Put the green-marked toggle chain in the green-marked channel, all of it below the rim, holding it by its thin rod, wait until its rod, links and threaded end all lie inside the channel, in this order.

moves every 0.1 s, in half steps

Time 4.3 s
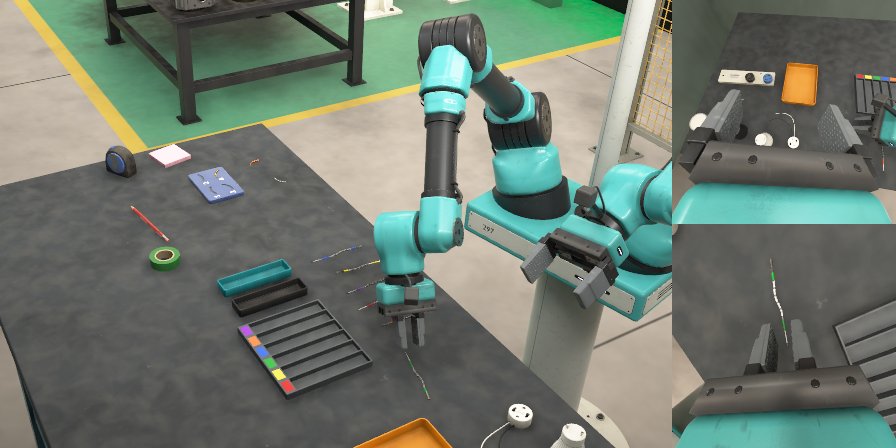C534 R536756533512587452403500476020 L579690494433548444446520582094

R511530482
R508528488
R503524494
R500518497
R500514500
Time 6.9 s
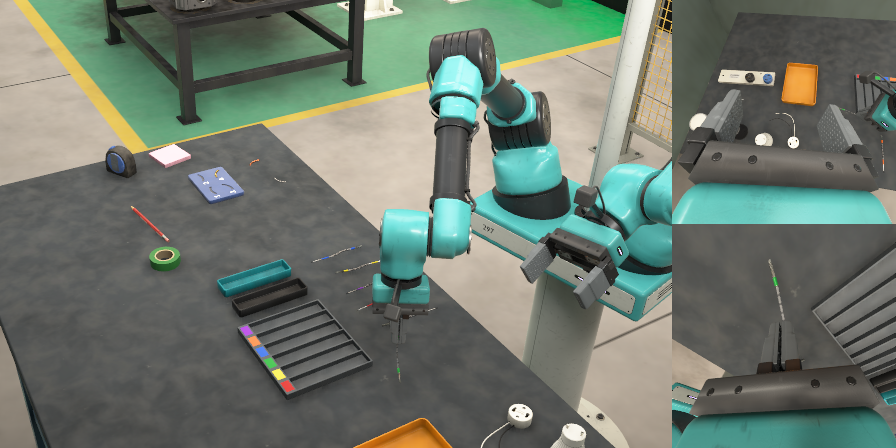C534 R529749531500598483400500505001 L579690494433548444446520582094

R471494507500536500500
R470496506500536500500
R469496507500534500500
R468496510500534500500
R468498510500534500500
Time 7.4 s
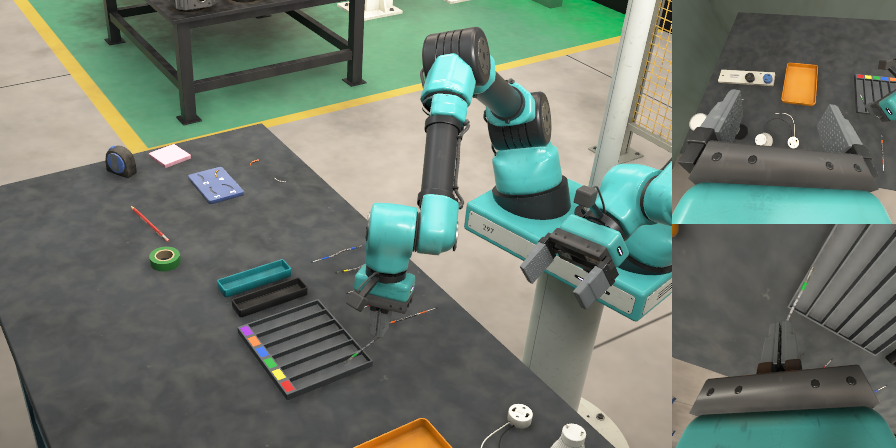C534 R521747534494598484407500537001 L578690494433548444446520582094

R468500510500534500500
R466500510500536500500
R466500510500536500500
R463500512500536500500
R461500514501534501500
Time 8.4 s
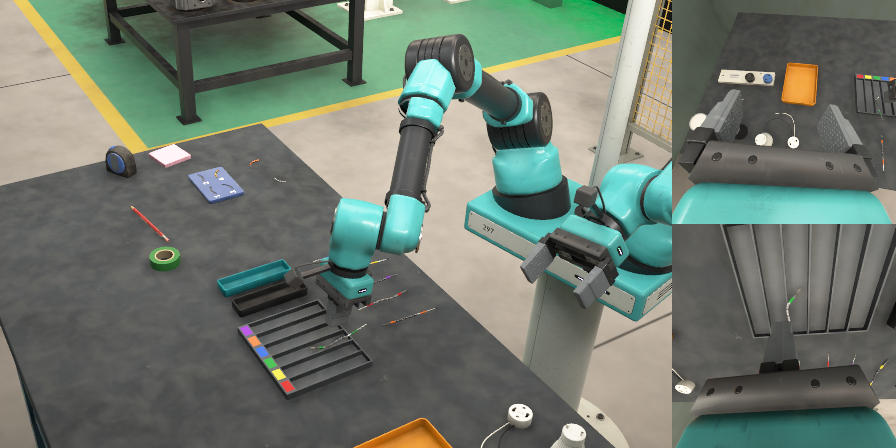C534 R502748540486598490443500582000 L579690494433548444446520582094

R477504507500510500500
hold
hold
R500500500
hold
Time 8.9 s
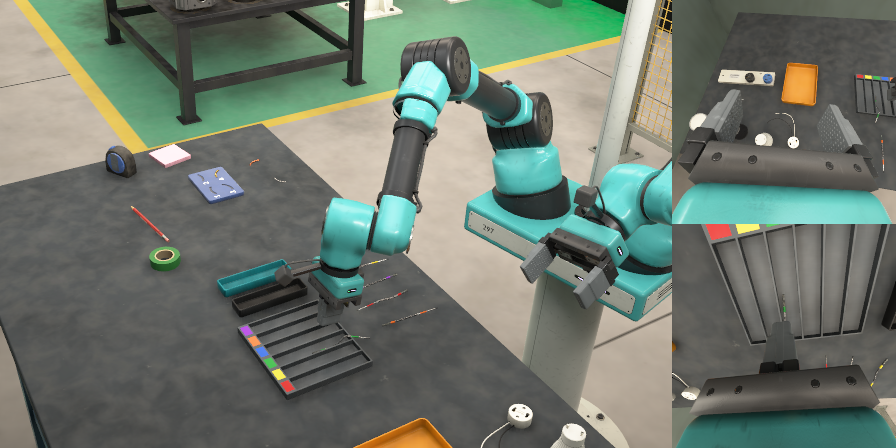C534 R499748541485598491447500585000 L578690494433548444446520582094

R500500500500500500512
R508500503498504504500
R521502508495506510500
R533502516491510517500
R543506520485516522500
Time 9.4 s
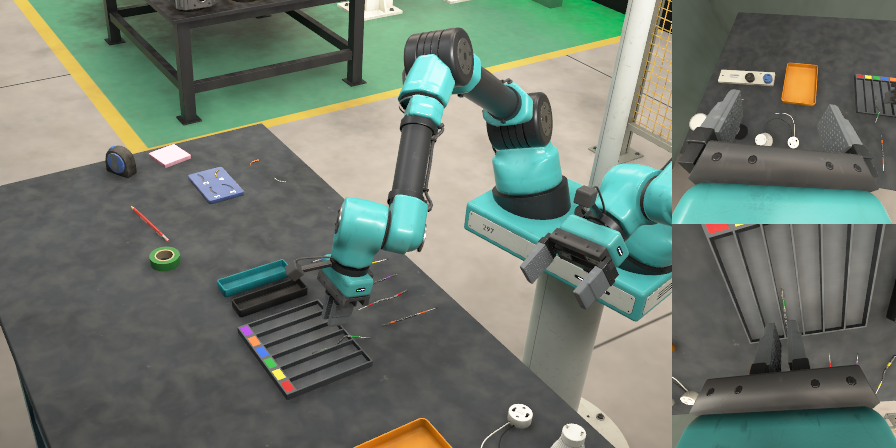C534 R503749542478597488451499587012 L578690494433548444446520582094

R544508522482518525500
R542512519485516525500
R532514514486514523500
R524514511486514521500
R515512508488512516500
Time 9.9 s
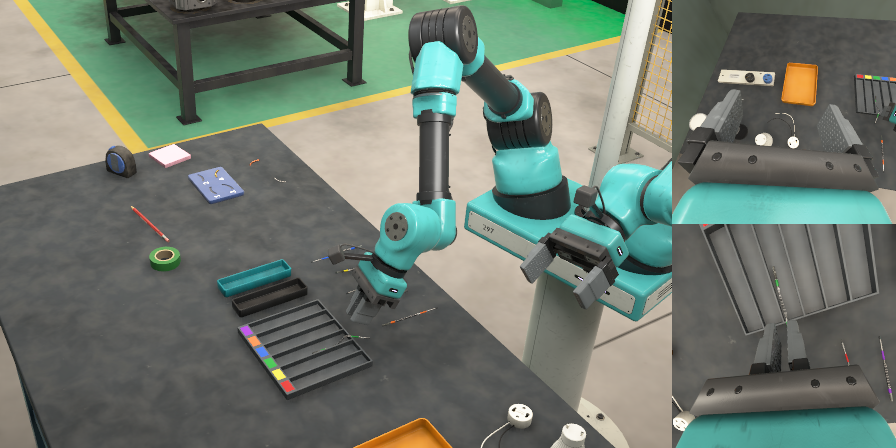C534 R513752547455587480464502593012 L578690494433548444446520582094

R510508505491508511500
R504506502494504505500
R501504501497502503500
R500502500499502501500
hold
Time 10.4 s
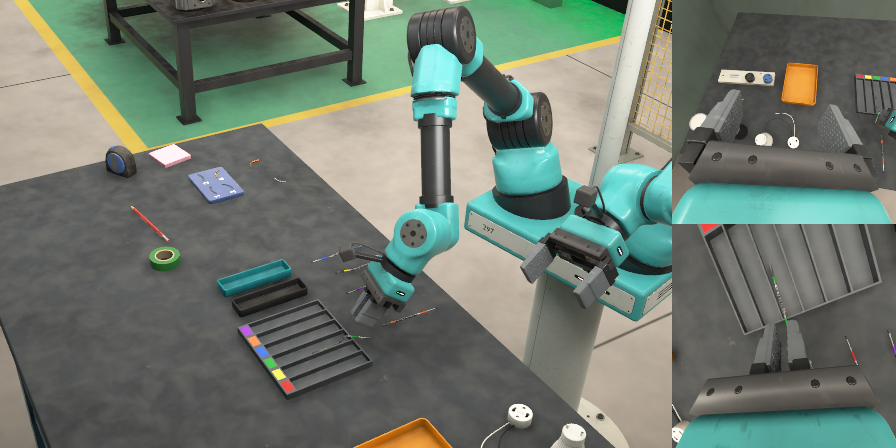C534 R514753548449583478468505595012 L579690494433548444446520582094

hold
hold
hold
hold
hold
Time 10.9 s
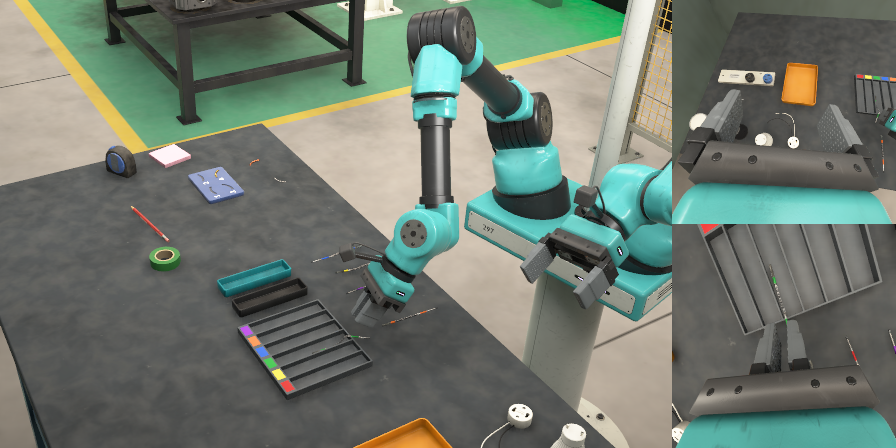C534 R514753548449583478468505595012 L579690494433548444446520582094

hold
R496510501497498503500
R493520501496496504500
R492528500494496505500
R492532497490496507500
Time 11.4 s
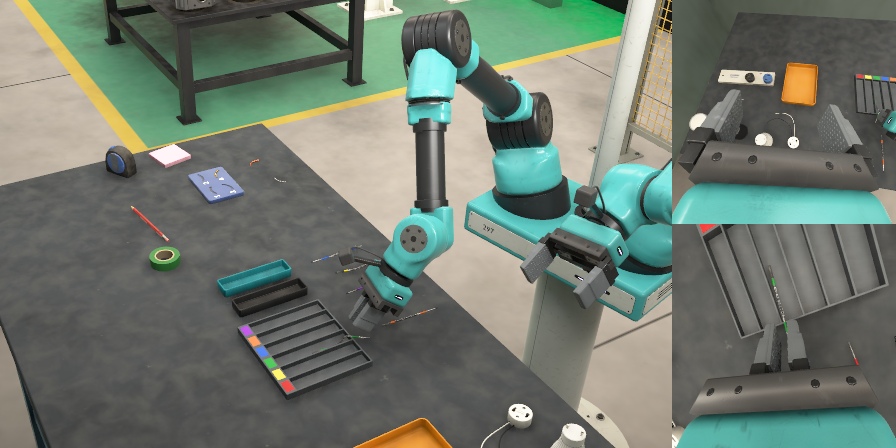C534 R513757548447581475466507594012 L579690494433548444446520582094

R492530497
R493520498497498503500
R496512498499498501500
R497508500
hold
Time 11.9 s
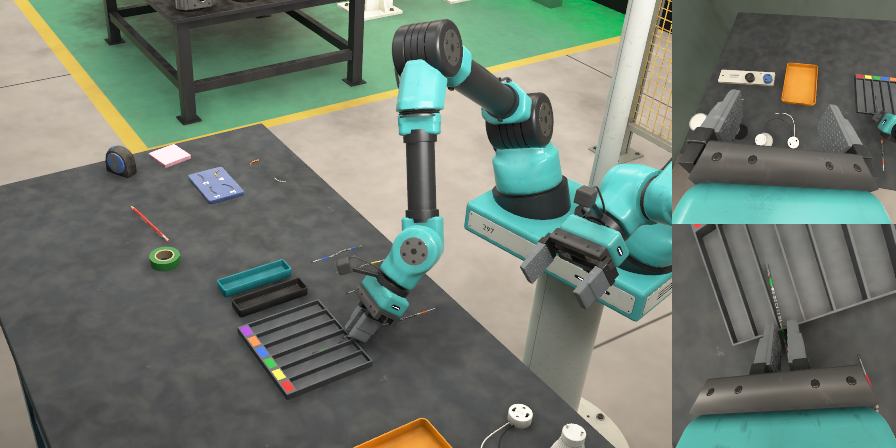C534 R512762547446579471464510593012 L579690494433548444446520582094

hold
R500500500500500500488
hold
hold
hold
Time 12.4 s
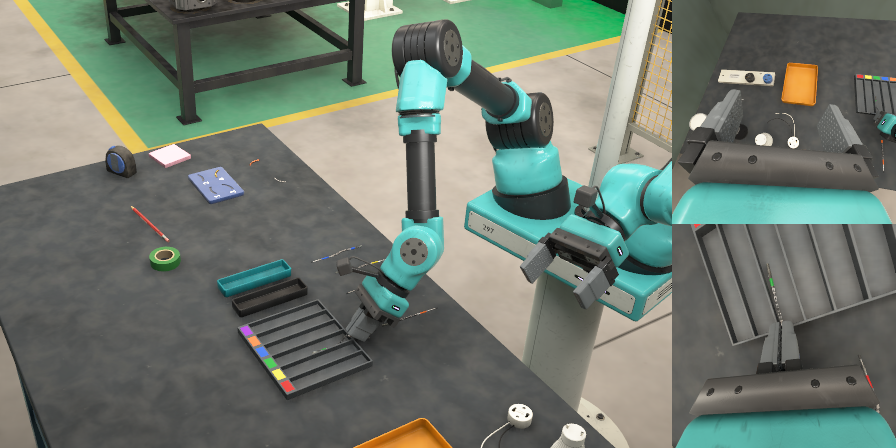C534 R512762547446579471464510593001 L578690494433548444446520582094

hold
hold
hold
hold
R496488501
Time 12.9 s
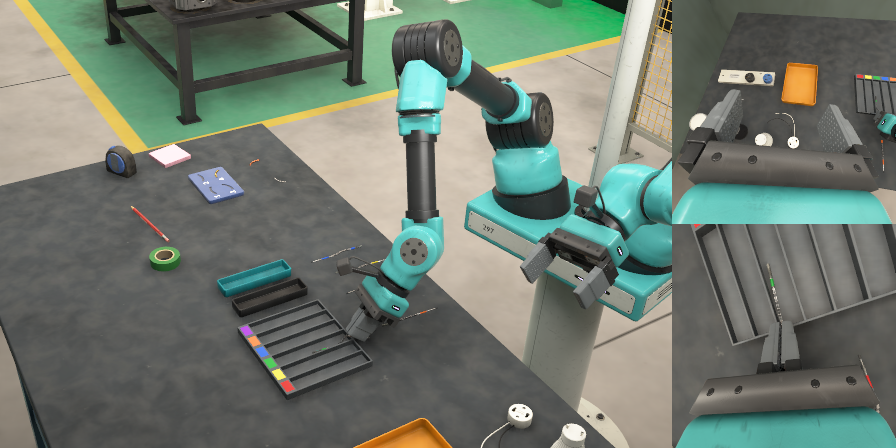C534 R512762547446579471464510593001 L579690494433548444446520582094

R490476504
R483466502504496499500
R476460500509494498500
R468456497514492498500
R462460494519492497500
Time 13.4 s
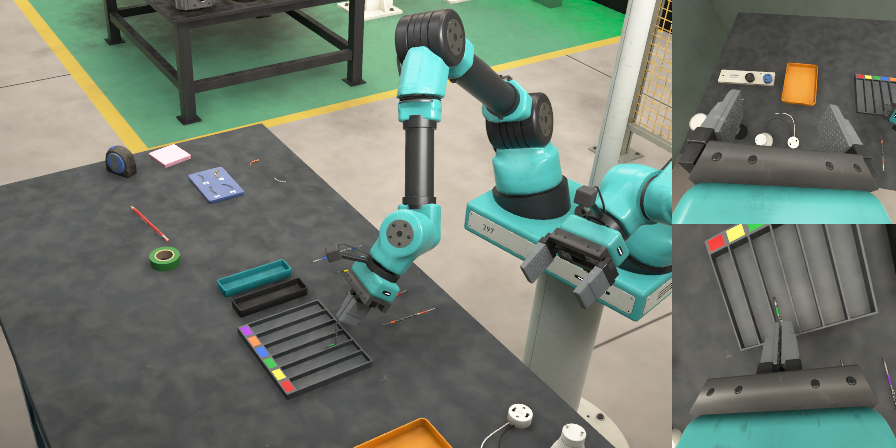C534 R506753547448581474461505592001 L579690494433548444446520582094

R457462485520490498500
R456468478520490498500
R456474473517492498500
R455480471511494498500
R453484472507496499500
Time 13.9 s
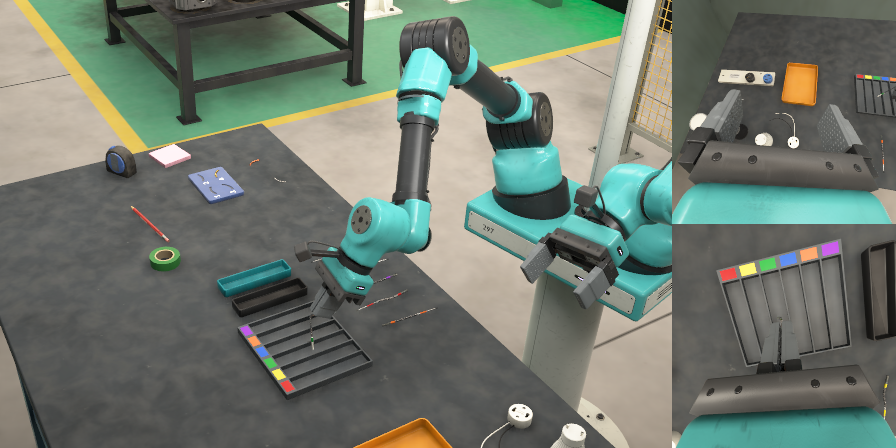C534 R494745541452586483453492588001 L579690494433548444446520582094

R457492474
R463494477501500501500
R467496482
R472496485
R478500488
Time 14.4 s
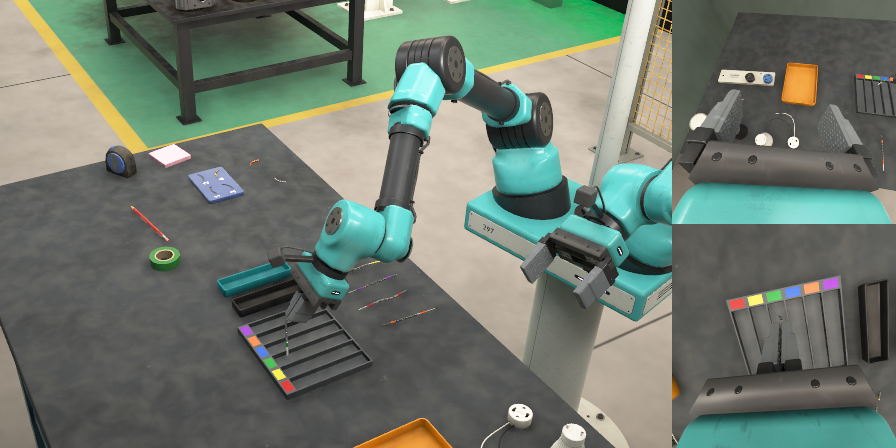C534 R484743536452586484453490588001 L579690494433548444446520582094

R486500491
R492500494
R496500496
hold
hold
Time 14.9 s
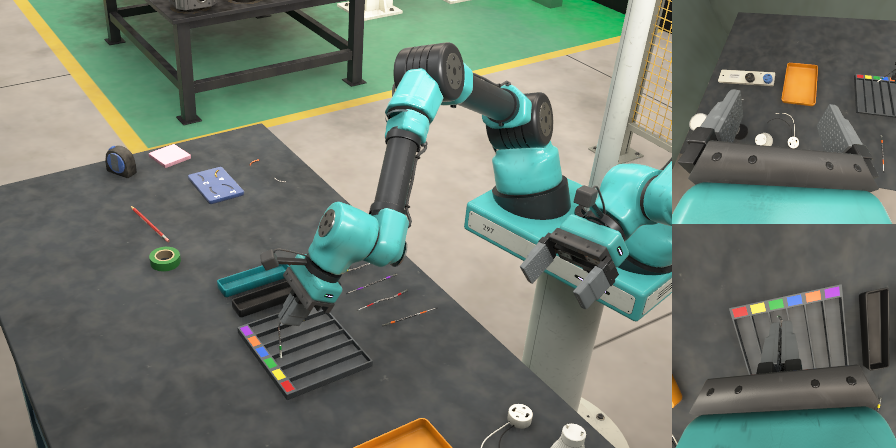C534 R482743534452586484453490588001 L579690494433548444446520582094

hold
R501508501
R504518502500500497500
R512524508502500493500
R523524514503500489500
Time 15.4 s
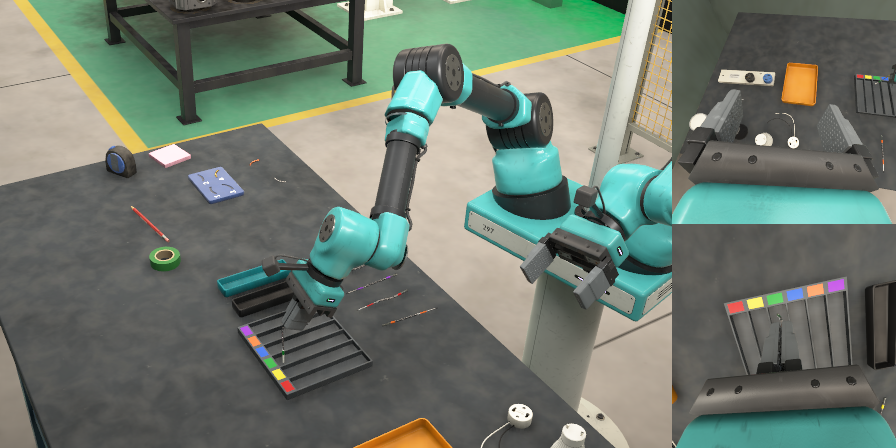C534 R484747535455588485453491588001 L579690494433548444446520582094

R533528521504498483500
R540534523504498480500
R540538523504498480500
R539540519504498480500
R536538516505498482500
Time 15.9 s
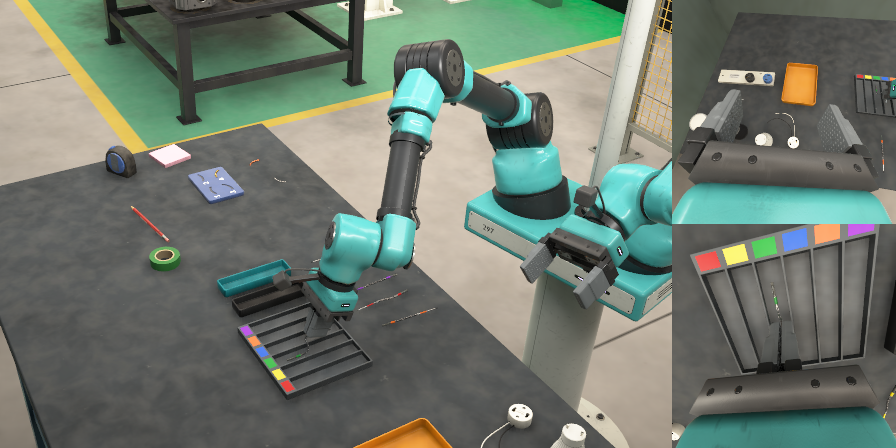C534 R494757541471595487450497586001 L578690494433548444446520582094

R531534513505498485500
R521528508503498489500
R514520503502498490500
R510514502
R504510502500500497500
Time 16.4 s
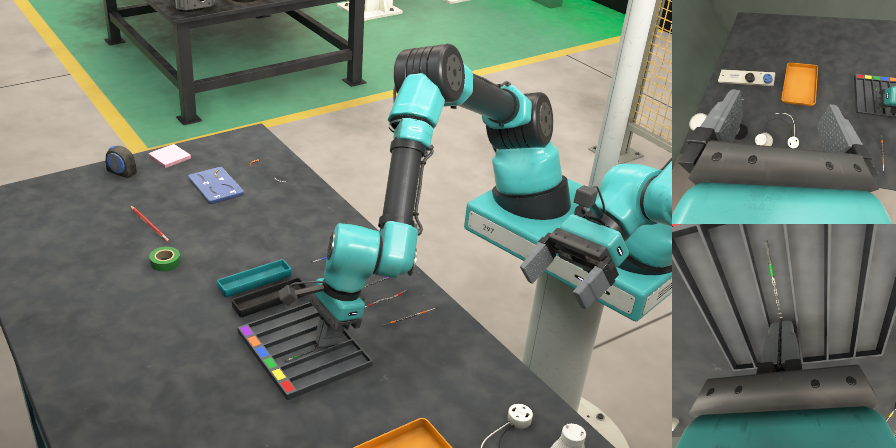C534 R499763543479597489448499586001 L579690494433548444446520582094

R503506500
hold
hold
hold
hold
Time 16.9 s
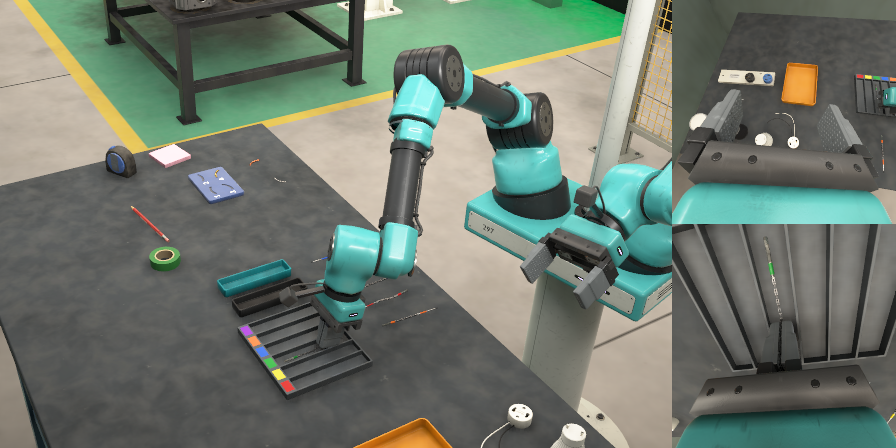C534 R499763543480597489449499586001 L578690494433548444446520582094

hold
R500500500500500500510
R500500500500500500506
R500496500
R500486500
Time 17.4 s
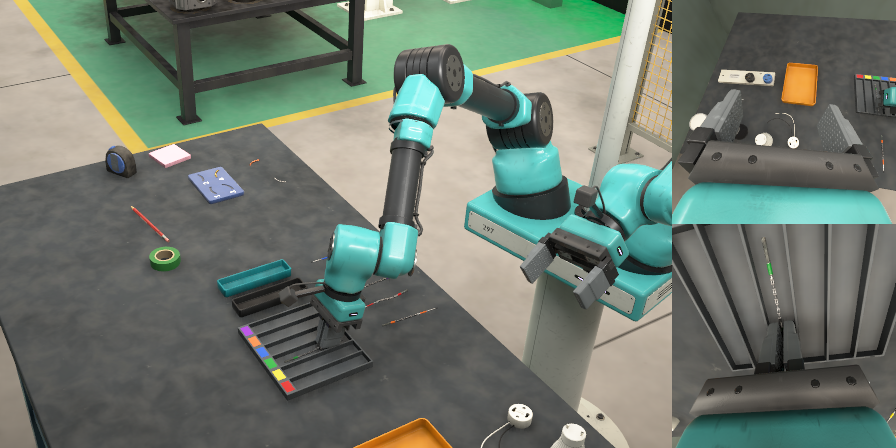C534 R499763543480597489449499586005 L578690494433548444446520582094

R501472501
R506462503498500504500
R511458506495500510500
R521456514491500517500
R530452521486502521540
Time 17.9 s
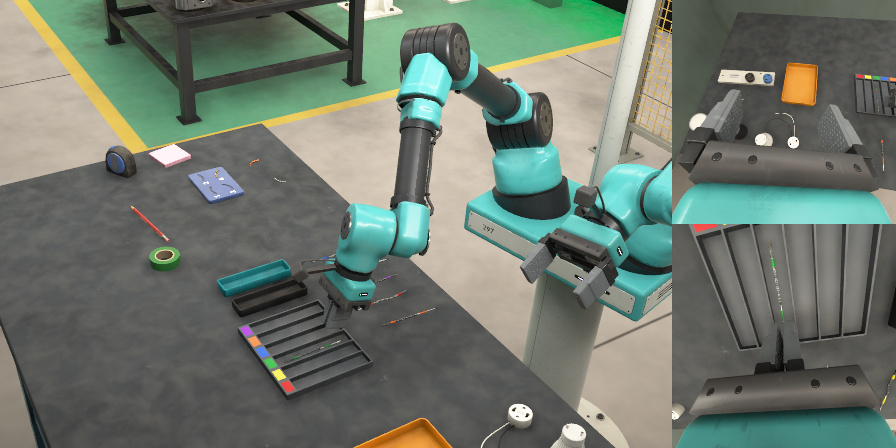C534 R502752545471594484449499586005 L578690494433548444446520582094

R541454525485502522500
R548458526488500519500
R550464528491500514500
R544472527494500508500
R534482520496500504500
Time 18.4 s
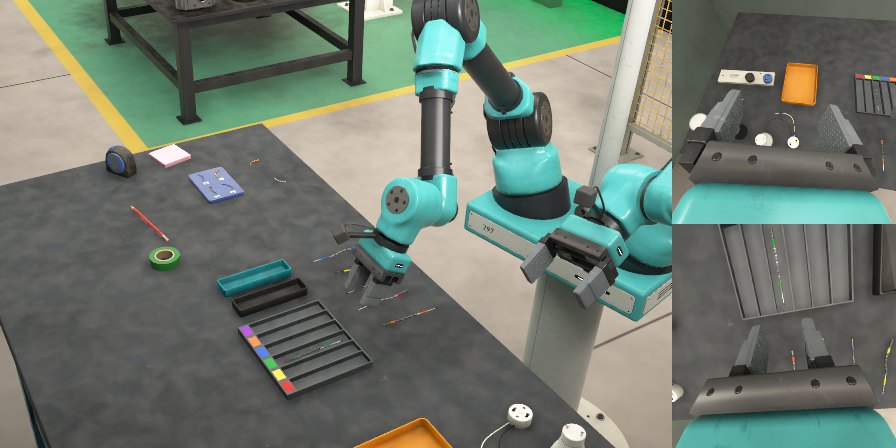C534 R515742552458588476449500586045 L578690494432548444446520582094

R522488512
R511494506
hold
hold
hold
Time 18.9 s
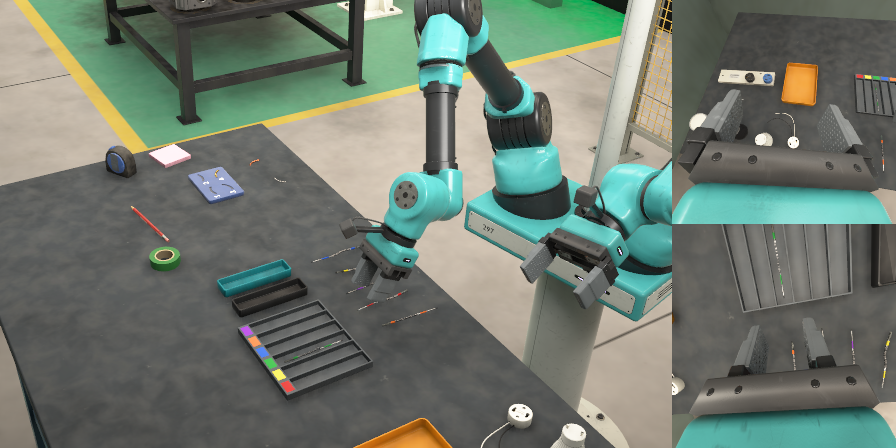C534 R517741553458587475449500586045 L579690494433548444446520582094

hold
hold
hold
hold
hold
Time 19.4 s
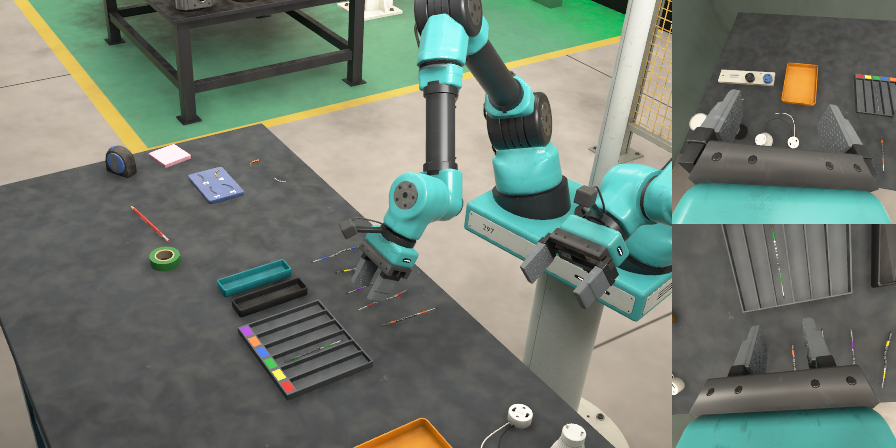C534 R517741553458587475449500586045 L579690494433548444446520582094

hold
hold
hold
hold
hold
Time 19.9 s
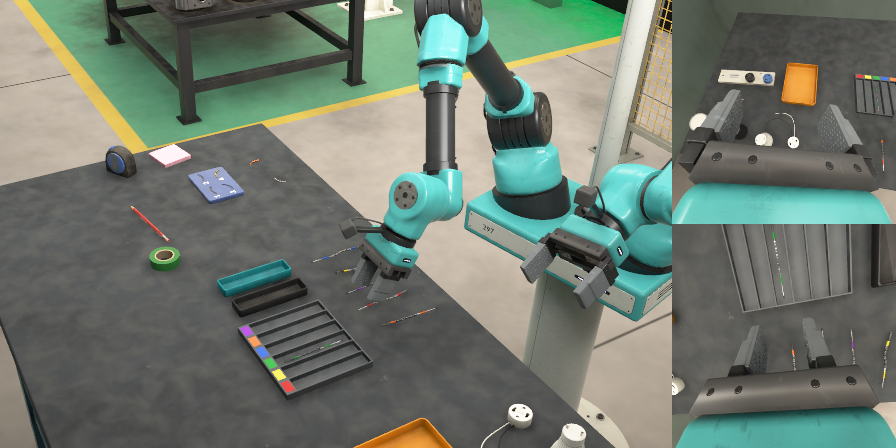C534 R517741553458587475449500586045 L579690494433548444446520582094

hold
hold
hold
hold
hold
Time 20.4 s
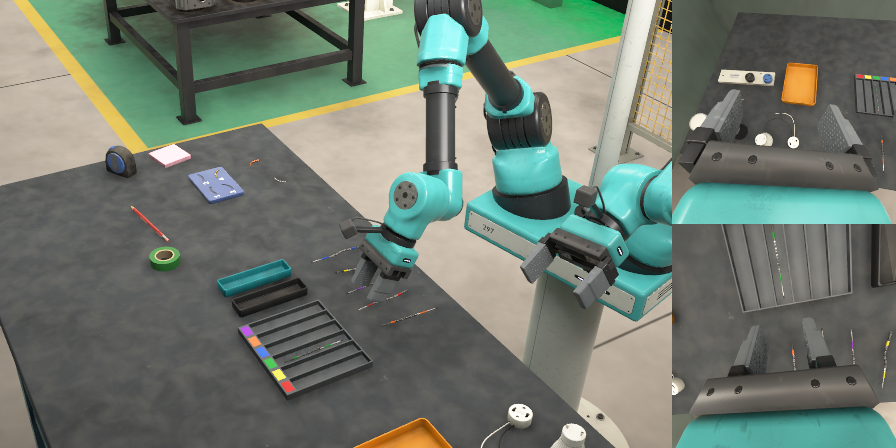C534 R517741553458587475449500586045 L579690494433548444446520582094

done
